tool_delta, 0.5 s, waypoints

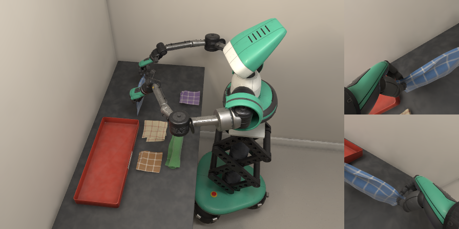R -181 1246 1478, -6 98 -17, -99 -4 12, 0, tips 16 39 123, 17 55 124, 7 45 63, -10 43 56, -22 42 51. L -207 1244 1259, -1 98 17, 99 3 -12, 0, tips 16 -40 123, 17 -55 124, 6 -45 63, -10 -43 56, -22 -42 51. Base. Camera 2229, 0 74 68, 100 0 0

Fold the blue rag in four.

R499498505497500499500t500509497i502490496m500499500r500500500l501499501 L499502506503500501500t501489496i502510496m500500500r500501500l500500500 B500500500
